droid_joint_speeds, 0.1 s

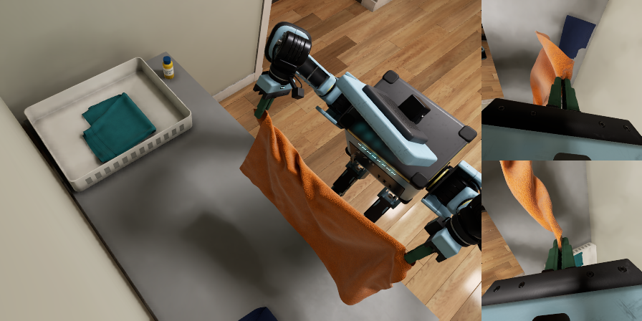R joints 168 39 -90 76 106 -109 -50, 504 -270 543, 43 0 -90, 90 0 43, 4. L joints 157 40 -72 76 -77 112 -47, 505 265 540, 42 -18 -89, 91 0 42, 5. Torso joints 387. Base. Camera 1025 181 1367, -38 -37 -84, -76 65 6

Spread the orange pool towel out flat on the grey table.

[0.00, -0.02, 0.00, -0.01, 0.00, 0.00, 0.01, 0.95, -0.01, 0.01, 0.00, 0.00, 0.00, 0.00, -0.02, 1.00, 0.000, 0.014, -0.138, 0.00]
